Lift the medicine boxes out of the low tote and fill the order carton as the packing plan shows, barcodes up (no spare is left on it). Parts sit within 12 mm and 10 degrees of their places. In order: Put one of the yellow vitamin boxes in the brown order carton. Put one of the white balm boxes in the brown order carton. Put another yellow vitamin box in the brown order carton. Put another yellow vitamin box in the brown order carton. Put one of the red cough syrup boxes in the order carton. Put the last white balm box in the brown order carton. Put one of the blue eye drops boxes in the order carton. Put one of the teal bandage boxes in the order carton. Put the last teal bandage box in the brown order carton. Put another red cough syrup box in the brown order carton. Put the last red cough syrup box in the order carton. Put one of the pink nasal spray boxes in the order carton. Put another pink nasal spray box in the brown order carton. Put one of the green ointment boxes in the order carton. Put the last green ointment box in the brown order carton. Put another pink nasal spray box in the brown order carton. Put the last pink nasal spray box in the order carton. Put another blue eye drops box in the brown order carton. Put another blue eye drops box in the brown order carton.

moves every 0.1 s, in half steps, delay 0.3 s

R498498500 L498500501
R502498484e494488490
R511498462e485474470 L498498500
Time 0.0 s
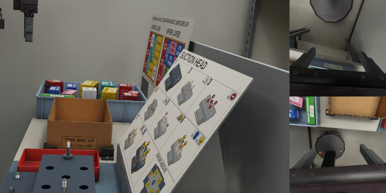C512 R412530548500600500532500405110e405448478 L363549602500600500467500594110e277521616

R519498441e474466455
R523500421e464462444
R526498412e457466440
R527498408e455486442
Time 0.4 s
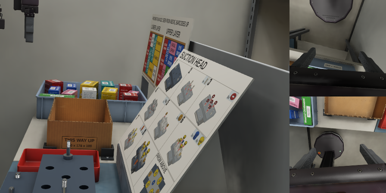C512 R415530541500600500532500405110e402443471 L363549602500600500467500594110e277521616

R529498408
R530498413
R523500421
R520498437
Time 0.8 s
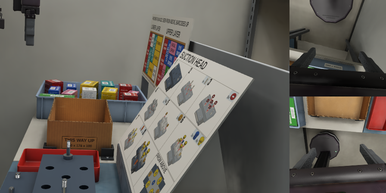C512 R422530520500600501532501405110e391440457 L363549602500600500467500594110e277521616

R512498460
R504498484
hold
hold
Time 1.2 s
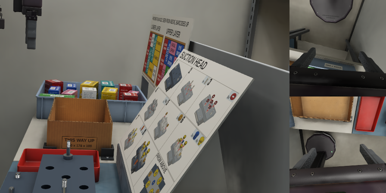C512 R426530506500600501532501405110e384442450 L363549602500600500467500594110e277521616

hold
hold
R496496501
R493496502
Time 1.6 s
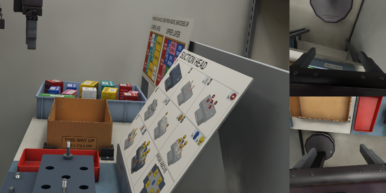C512 R427530506500600500532500405110e384442450 L363549602500600500467500594110e277521616

hold
hold
hold
B501497500
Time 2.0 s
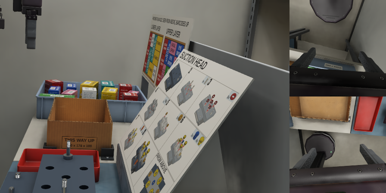C512 R426530506500600500532500405110e384442450 L363549602500600500467500594110e277521616

B504491500
B508482500
B511473501
B514465501
B517459501
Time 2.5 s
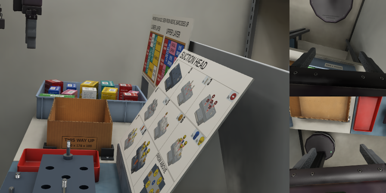C512 R427529505500600500532500405110e385442448 L363549601501600500467501594110e278521615

B520454500
B522449501
B523447501
B523446501
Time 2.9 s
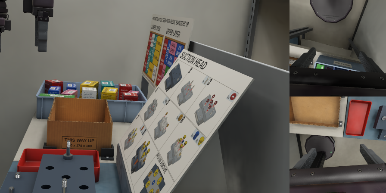C512 R438530493500600500533500405110e396442437 L374549589500600500467500594110e289521603

B522446501
B521447501
B520451501
B519456501
